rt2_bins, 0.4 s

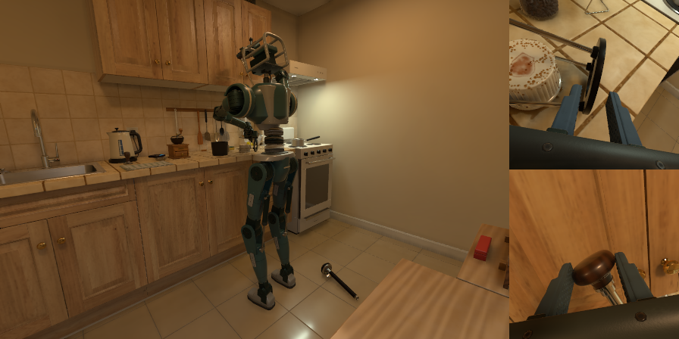R 554 -319 1701, 97 -22 -8, -22 -97 -1, 49. L 437 -323 1011, 35 -73 -59, -90 -43 0, 30. Base. Camera -859 1092 1152, 66 -72 -20, -74 -67 -3

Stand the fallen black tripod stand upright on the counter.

0 128 128 128 128 128 128 165 136 111 114 128 128 128 185 128 128 128
